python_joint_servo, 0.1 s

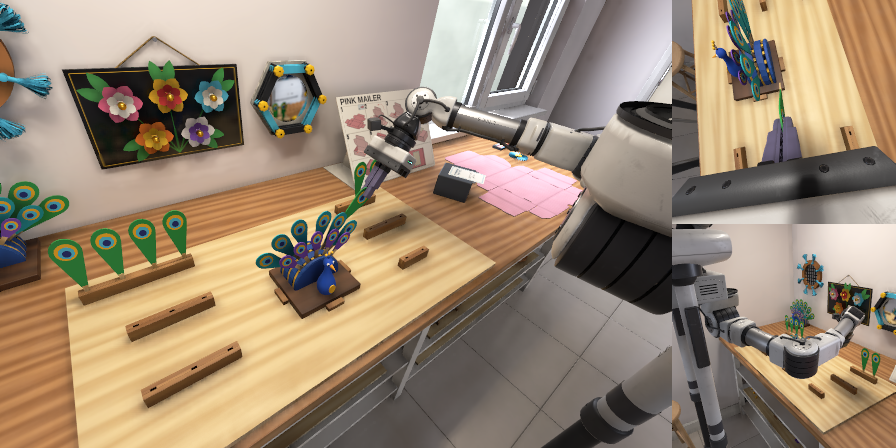R joints 79 83 -88 106 -66 78 -66, 682 -98 159, 1 55 -83, 100 -1 1, 1. Torso joints 628. Base. Camera 235 367 527, 61 -52 -59, -60 -80 8
arm.servo_j([1.387, 1.454, -1.540, 1.842, -1.151, 1.368, -1.152])
arm.gripper.move(0.001)
torso.move(0.628)
base.move(0.000, 0.000, 0.000)

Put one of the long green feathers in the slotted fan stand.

arm.servo_j([1.447, 1.355, -1.559, 1.845, -1.103, 1.359, -1.222])
arm.gripper.move(0.000)
